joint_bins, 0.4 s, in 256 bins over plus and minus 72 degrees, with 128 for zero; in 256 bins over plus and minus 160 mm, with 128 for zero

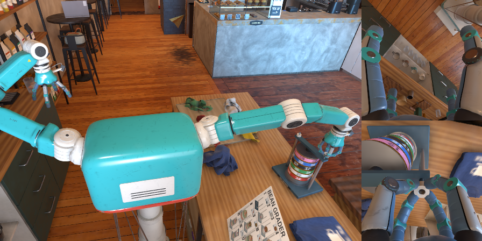R joints 73 123 -139 42 -27 74 -48, -18 -852 287, 1 1 -100, -79 62 0, 14, tips 0 -14 121, 14 0 121, 0 14 121, -14 0 121. L joints 101 92 -60 108 -57 115 -42, 333 374 522, 0 0 -100, 0 -100 0, 126, tips 0 73 123, 73 0 123, 0 -73 123, -73 0 123. Torso joints 597. Base. Camera -685 9 1073, 79 -17 -59, -20 -98 2

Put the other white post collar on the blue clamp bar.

134 125 116 127 134 125 126 0 128 128 128 128 128 128 128 128 128 128 128 128 128 128 128 128 128 128 128 255 128 128 128 128 128 128 128 128 128 128 128 128 128 128 128 128
